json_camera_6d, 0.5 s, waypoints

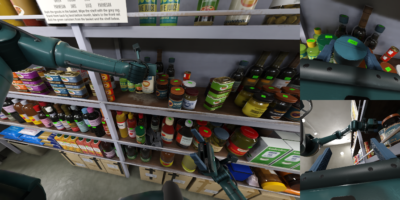R 171 165 386, -62 -75 -23, 34 -53 77, 100. L -12 -171 530, 17 -37 91, 98 9 -15, 69. Base. Head 10 35. Camera 1439, 0 -82 -57
{"right": {"position": [0.171, 0.165, 0.386], "rotation": [0.703, -0.401, -0.587, 0.344, -0.530, 0.775], "gripper": 0.100}, "left": {"position": [-0.012, -0.171, 0.530], "rotation": [0.028, -0.923, -0.385, 0.985, 0.092, -0.148], "gripper": 0.069}, "base": [0.000, 0.000, 0.000], "head": [0.175, 0.611]}

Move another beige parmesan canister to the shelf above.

{"right": {"position": [0.171, 0.165, 0.385], "rotation": [0.703, -0.401, -0.587, 0.344, -0.530, 0.775], "gripper": 0.100}, "left": {"position": [-0.011, -0.162, 0.486], "rotation": [0.028, -0.922, -0.386, 0.985, 0.092, -0.148], "gripper": 0.060}, "base": [0.000, 0.000, 0.000], "head": [0.175, 0.612]}
